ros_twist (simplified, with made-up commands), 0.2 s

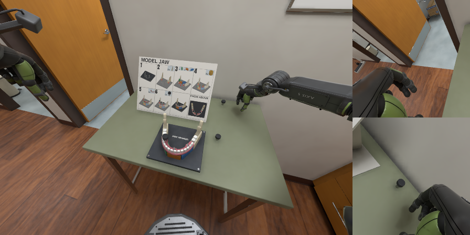R 604 -373 938, 0 0 -100, 100 0 0, 25, tips 15 19 124, 15 75 126, 6 43 74, -10 40 66, -22 39 59. L 432 368 1158, 2 1 -100, -86 -50 -2, 40, tips 15 -19 125, 24 -74 126, 6 -74 125, -10 -40 66, -22 -39 59. Base. Head -3 44. Camera 101 -6 1355, 72 -3 -70, -5 -100 0

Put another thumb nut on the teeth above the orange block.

right_twist: {linear: {x: 0.004, y: -0.003, z: -0.002}, angular: {x: 0.00, y: 0.00, z: 0.00}}
right_gripper: {position: 0.025}
right_thumb: {thumb_x: 0.000, thumb_y: 0.000, thumb_z: 0.000}
right_index: {index_x: 0.000, index_y: 0.000, index_z: 0.000}
right_middle: {middle_x: 0.000, middle_y: 0.000, middle_z: 0.000}
right_ring: {ring_x: 0.000, ring_y: 0.000, ring_z: 0.000}
right_little: {little_x: 0.000, little_y: 0.000, little_z: 0.000}
left_twist: {linear: {x: 0.006, y: -0.002, z: -0.002}, angular: {x: 0.00, y: 0.00, z: 0.00}}
left_gripper: {position: 0.040}
left_thumb: {thumb_x: 0.000, thumb_y: 0.000, thumb_z: 0.000}
left_index: {index_x: 0.000, index_y: 0.000, index_z: 0.000}
left_middle: {middle_x: 0.000, middle_y: 0.000, middle_z: 0.000}
left_ring: {ring_x: 0.000, ring_y: 0.000, ring_z: 0.000}
left_little: {little_x: 0.000, little_y: 0.000, little_z: 0.000}
cmd_vel: {linear: {x: -0.013, y: -0.236}, angular: {z: 0.49}}
head: {pan: 0.00, tilt: 0.00}
